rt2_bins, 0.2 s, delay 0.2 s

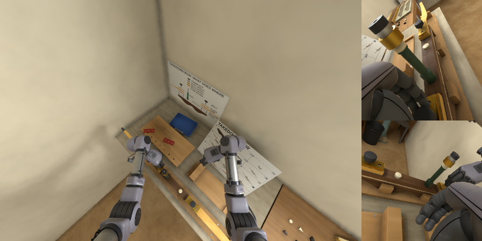R 431 -170 181, 0 0 -100, -25 97 0, 47, tips 15 16 124, 23 78 125, 5 78 126, -11 40 66, -27 38 59. L 436 157 115, 1 -1 -100, 45 89 0, 34, tips 15 -20 124, 22 -69 126, 5 -70 125, -11 -40 66, -27 -38 60. Base. Head 0 58. Camera 229 0 968, 53 0 -85, 0 -100 0

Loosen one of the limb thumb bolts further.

0 128 128 128 128 128 128 129 128 128 128 128 128 128 128 128 128 128 128 128 128 128 128 128 128 128 128 128 125 254 130 108 121 127 137 124 128 136 124 128 128 126 128 128 126 128 128 128 128 128
